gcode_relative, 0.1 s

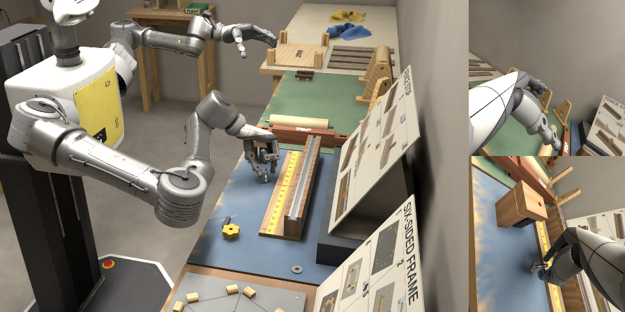R 576 68 39, 31 -30 -90, 76 64 5, 10, tips 15 32 134, 17 69 136, 7 47 80, -11 44 71. L 461 479 264, 72 -59 -38, -68 -70 -22, 104, tips 9 10 133, 25 -112 135, 6 -113 135, -11 -113 131. Base. Camera 808 -1088 750, -24 84 -49, 97 26 -2

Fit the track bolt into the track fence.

T1 G91 G1 X0.1 Y0.1 Z-2.1 A0.0 B0.0 C0.0 S10.0
